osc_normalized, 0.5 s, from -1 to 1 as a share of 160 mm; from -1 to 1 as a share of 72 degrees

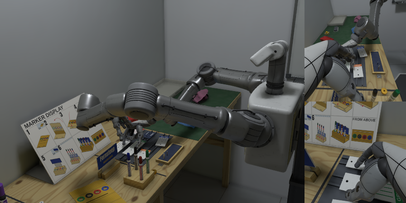R 701 83 51, 0 57 -82, 100 -3 -2, 39, tips 12 13 134, 17 89 135, 7 47 81, -11 43 71. L 622 221 209, -47 -17 -87, -35 94 0, 104, tips 9 10 133, 25 -112 135, 7 -113 135, -11 -113 131. Base. Camera -184 1319 916, 48 -79 -39, -86 -50 -3

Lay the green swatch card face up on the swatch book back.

[0.010, 0.027, -0.053, 0.004, -0.004, 0.000, 0.25, 0.000, 0.000, 0.000, 0.000, 0.000, 0.000, 0.000, 0.000, 0.000, 0.000, 0.000, 0.000, 0.000, 0.000, 0.000, 0.000, 0.000, 0.000, -1.00, 0.000, 0.000, 0.000, 0.000, 0.000, 0.000, 0.000, 0.000, 0.000, 0.000, 0.000, 0.000, 0.000, 0.000, 0.000]
